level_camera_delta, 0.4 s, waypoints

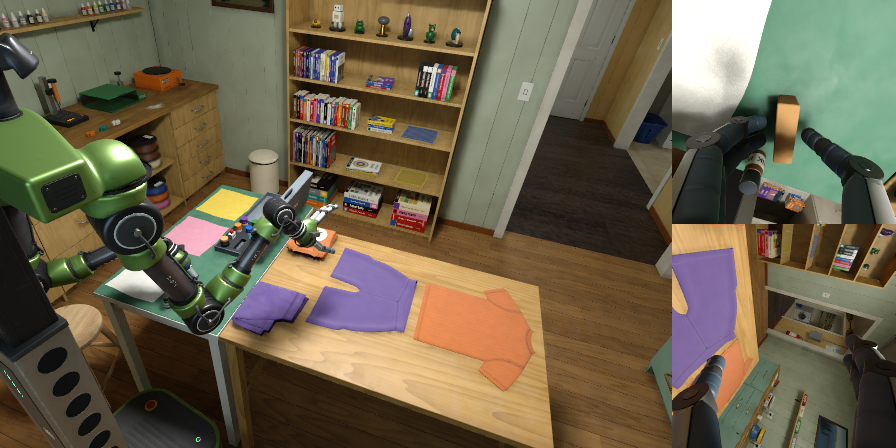R 32 774 1046, 68 31 66, -3 -89 46, 126, tips 0 -75 146, 12 74 147, -12 74 147. L -493 1050 1035, 0 100 0, 100 0 0, 38, tips 0 28 145, 12 -27 147, -12 -27 147. Base. Camera 1895, 3 58 81, 100 -6 0

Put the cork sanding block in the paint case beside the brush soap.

R500500500 L502499500500500500484t500492500i500508500m500509500 B500500500
